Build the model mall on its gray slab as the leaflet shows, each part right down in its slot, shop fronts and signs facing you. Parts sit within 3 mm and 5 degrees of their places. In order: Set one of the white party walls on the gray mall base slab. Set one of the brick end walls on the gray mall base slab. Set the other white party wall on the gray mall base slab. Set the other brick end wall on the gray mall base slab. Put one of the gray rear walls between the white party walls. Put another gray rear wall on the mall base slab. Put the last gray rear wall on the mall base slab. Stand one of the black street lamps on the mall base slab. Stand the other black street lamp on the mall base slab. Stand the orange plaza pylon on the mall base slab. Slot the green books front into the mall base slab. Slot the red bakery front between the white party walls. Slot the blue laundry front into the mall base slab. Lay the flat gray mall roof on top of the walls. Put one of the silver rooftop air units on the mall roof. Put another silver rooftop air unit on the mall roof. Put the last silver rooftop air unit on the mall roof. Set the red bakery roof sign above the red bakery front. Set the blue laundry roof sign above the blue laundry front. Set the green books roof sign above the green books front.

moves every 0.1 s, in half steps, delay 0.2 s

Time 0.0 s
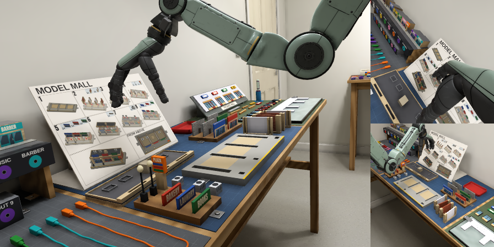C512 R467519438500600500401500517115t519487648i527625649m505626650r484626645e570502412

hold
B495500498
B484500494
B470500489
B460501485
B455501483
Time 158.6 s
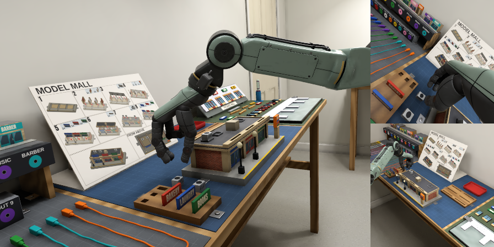C512 R489552406498600500410498544024t520534649i530577650m508578650r487548580e605508392

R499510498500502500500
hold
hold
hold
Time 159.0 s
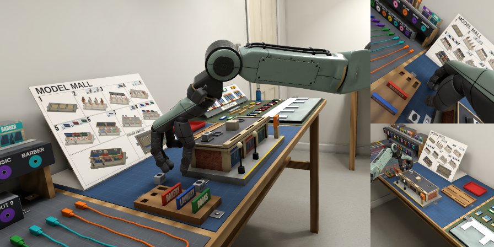C512 R489556405498600501412498548024t520534649i530577650m508578650r487548580e604507391

R482492512
R460486523
R447488529
R447496529
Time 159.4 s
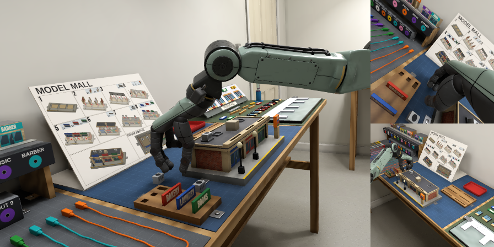C512 R486555407498600501412498548024t520534649i530577650m508578650r487548580e600505392

R462506522
R482512512
R493508504
hold
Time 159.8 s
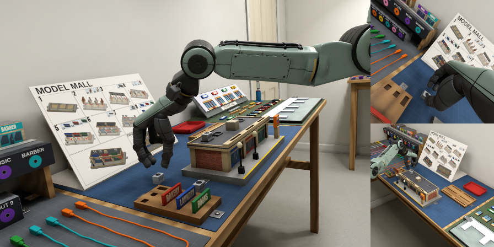C512 R476555413499600501412498548024t520534649i530577650m508578650r487548580e592500394

hold
hold
R501510502
R502518503
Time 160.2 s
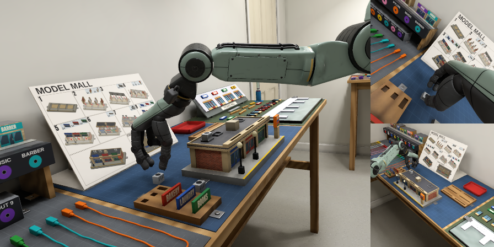C512 R476556413498600501412498548024t520534649i530577650m508578650r487548580e591500395

R503528505
R503532505
R502532503
R500524500
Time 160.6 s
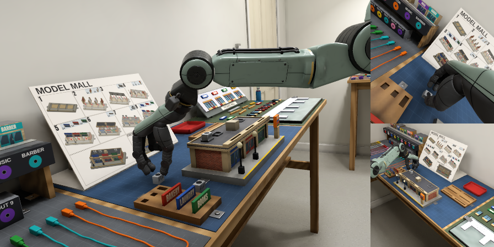C512 R476561414498600501412498548024t520534649i530577650m508578650r487548580e592501395

R500512500
R500504500
Rt500503500i500498500m500499500
Rt500506500i500495500m500495500
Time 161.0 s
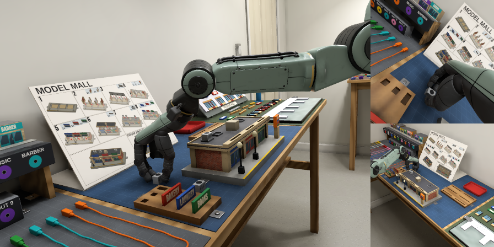C512 R476564414498600501412498548024t520534649i530577650m508578650r487548580e592500395

hold
Rt500506500i500495500m500495500
Rt500507499i500495500m500495500
Rt500503499i500499500m501500500
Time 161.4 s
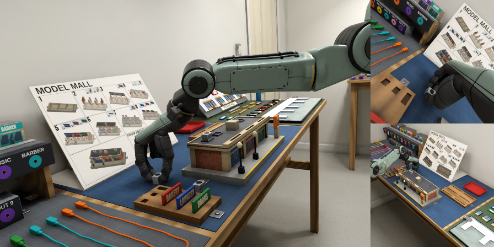C512 R476564414498600501412498548016t519538649i531573650m508573650r487548580e592500395

Rt500506498i500498499m500499499r500500499
Rt501509497i499497498m500498498r500500496
hold
Rm500496499r500500496
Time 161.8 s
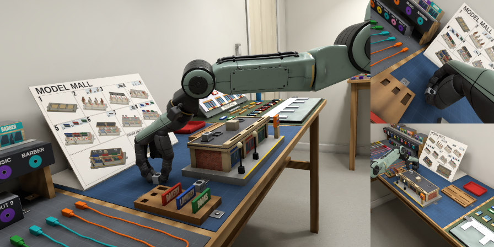C512 R476564414498600501412498548015t519539649i531572650m508573650r487549579e592500395

Rr500500497
Ri500496499r500500497
Rr500500497
R500498500r500501497
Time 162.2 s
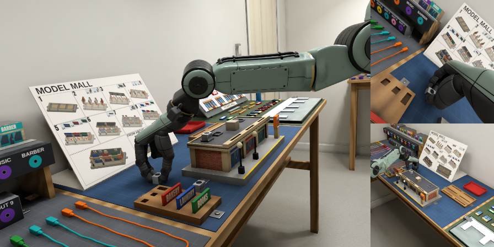C512 R476564414498600501412498548014t520539649i531572650m508572650r487549574e592500395

R503482501
R504460502r500501498
R513436508
R524422515r500501498
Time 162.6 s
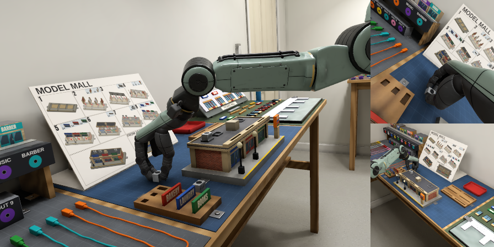C512 R477560414498600501412498548014t520539649i531572650m508572650r487550571e593501395

R539420523500502500500
R550422530
R562432536499504498500
R573446543499506498500
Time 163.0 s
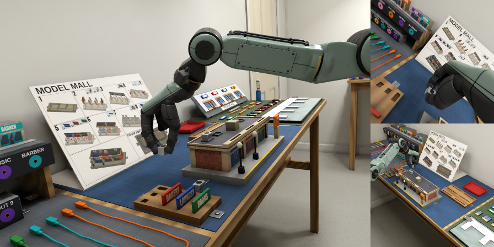C512 R485543419497600501413497549014t520539649i531572650m508572650r487551569e599504396

R580462546
R584474548501504497500
R585492550501506497500
R581510548501506497500
